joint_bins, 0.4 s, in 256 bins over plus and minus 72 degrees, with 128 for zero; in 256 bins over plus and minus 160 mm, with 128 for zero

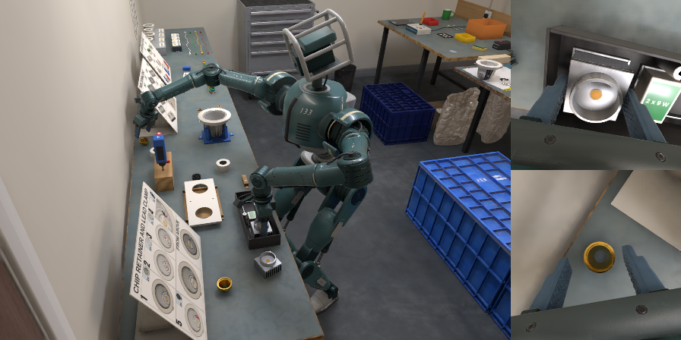R joints 103 59 -123 59 -97 65 68, 548 -610 72, 18 -39 -91, -91 -42 0, 61. L joints 111 48 -124 115 -85 68 43, 409 212 48, 0 0 -100, -33 -94 0, 63. Torso joints 324. Base. Camera 949 1037 971, -44 -70 -57, -85 53 0

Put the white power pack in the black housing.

128 128 128 128 128 128 128 142 126 128 127 127 126 127 128 123 128 128 128 128
